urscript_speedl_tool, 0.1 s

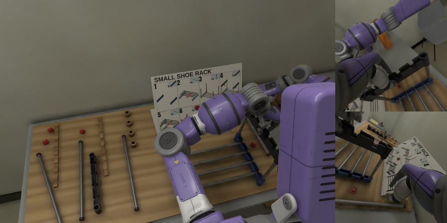R 427 814 700, 0 100 0, -100 1 8, 11, tips 15 28 124, 15 65 126, 7 43 74, -10 40 66. L 384 741 521, 0 100 0, -97 0 -26, 7, tips 16 -32 124, 15 -63 125, 7 -45 62, -10 -39 58. Base. Camera 982, 2 77 63, 100 -3 0

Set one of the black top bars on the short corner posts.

speedl(in_tool([0.000, 0.000, 0.000, 0.00, 0.00, 0.00]), a=5) # right
rq_move(227) # right
set_thumb([0.000, 0.000, 0.000]) # right
set_index([0.000, 0.000, 0.000]) # right
set_middle([0.000, 0.000, 0.000]) # right
set_ring([0.000, 0.000, 0.000]) # right
speedl(in_tool([-0.007, 0.007, 0.010, 0.00, 0.00, 0.09]), a=5) # left
rq_move(255) # left
set_thumb([0.000, 0.000, 0.000]) # left
set_index([0.000, 0.000, 0.000]) # left
set_middle([0.000, 0.000, 0.000]) # left
set_ring([0.000, 0.000, 0.000]) # left
set_base([0.000, 0.000, 0.00])
